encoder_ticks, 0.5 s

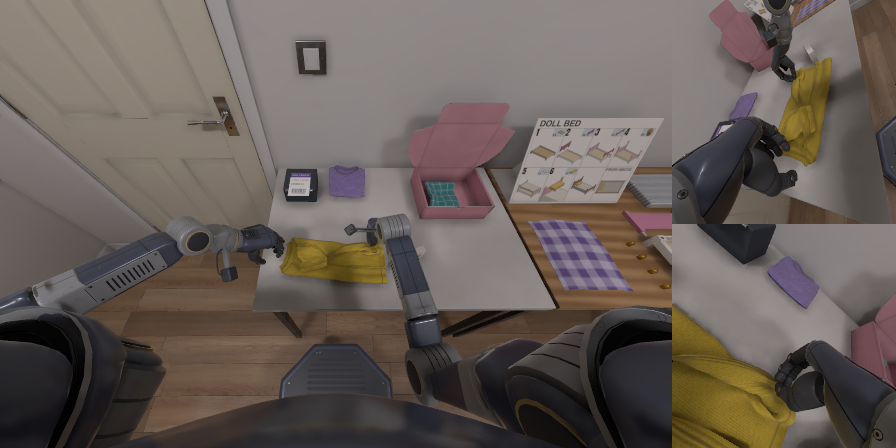R joints -24 11 14 86 -8 -68 11, 491 -122 794, -13 1 -99, 99 0 -13, 0, tips 16 43 122, 23 55 124, 6 52 123, -10 43 56, -22 42 51. L joints 77 69 -115 108 76 -40 -24, 394 190 883, 0 0 -100, -57 82 0, 29, tips 14 -25 125, 21 -69 125, 4 -69 125, -13 -70 122, -28 -72 109. Torso joints 637. Base. Head 0 56. Camera 102 2 1486, 56 0 -83, 0 -100 0
1776,2176,2204,3024,1959,1278,2175,0,16,43,122,23,55,124,6,52,123,-10,43,56,-22,42,51,2923,2835,744,3277,2916,1595,1775,29,14,-25,125,21,-69,125,4,-69,125,-13,-70,122,-28,-72,109,637,0,0,2048,2048,2686

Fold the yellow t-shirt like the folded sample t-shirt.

1777,2179,2204,3015,1958,1280,2175,0,18,68,111,21,42,119,6,42,118,-10,43,56,-22,42,51,2922,2835,746,3276,2917,1594,1775,29,15,-25,125,21,-68,125,4,-69,125,-13,-69,122,-28,-71,109,637,0,0,2048,2048,2686
